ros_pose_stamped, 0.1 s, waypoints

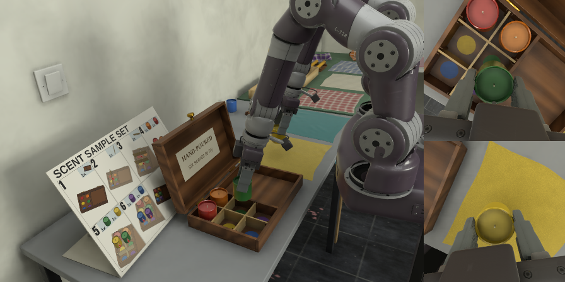R 366 -223 130, 23 13 -96, 51 -86 0, 51. L 383 118 119, 25 7 -97, 32 -95 1, 51. Base. Camera 111 877 650, 38 -81 -45, -92 -40 -6
right_pose: {position: {x: 0.3659, y: -0.2230, z: 0.1303}, orientation: {x: -0.956, y: -0.261, z: -0.129, w: 0.033}}
right_gripper: {position: 0.0507}
left_pose: {position: {x: 0.3834, y: 0.1178, z: 0.1185}, orientation: {x: -0.979, y: -0.159, z: -0.129, w: 0.017}}
left_gripper: {position: 0.0507}
base: {forward: 0.0000, left: 0.0000, turn_left: 0.000}

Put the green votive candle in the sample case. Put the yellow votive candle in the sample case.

right_pose: {position: {x: 0.3657, y: -0.2240, z: 0.1303}, orientation: {x: -0.958, y: -0.255, z: -0.129, w: 0.032}}
right_gripper: {position: 0.0408}
left_pose: {position: {x: 0.3890, y: 0.1232, z: 0.1047}, orientation: {x: -0.979, y: -0.152, z: -0.132, w: 0.018}}
left_gripper: {position: 0.0408}
base: {forward: -0.0005, left: 0.0007, turn_left: 0.000}
